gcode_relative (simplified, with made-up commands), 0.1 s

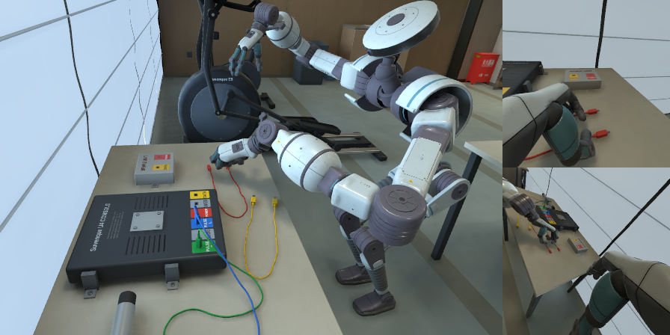R 603 -382 290, 0 0 -100, 87 50 0, 119, tips 21 -14 152, 30 130 154, 6 130 154. L 757 11 36, 3 -56 -83, -100 -5 0, 10, tips 24 -37 133, 26 -80 135, 9 -54 93. Base. Camera 947 1106 635, -22 -85 -48, -97 22 5

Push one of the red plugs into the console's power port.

T2 G91 G1 X0.0 Y0.0 Z0.0 A0.0 B0.0 C0.0 S9.7
